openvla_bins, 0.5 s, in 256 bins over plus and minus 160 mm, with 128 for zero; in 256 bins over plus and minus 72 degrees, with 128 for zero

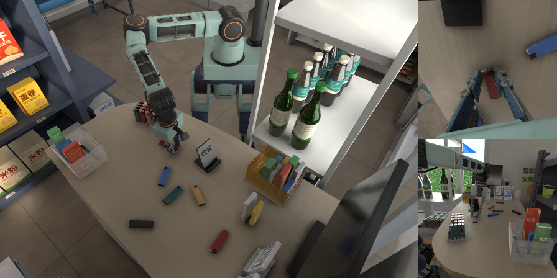R -130 28 1062, 3 50 86, -48 77 -43, 29. Base. Camera 866, 0 -63 -77

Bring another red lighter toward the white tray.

130 124 115 127 126 126 62 128 128 128
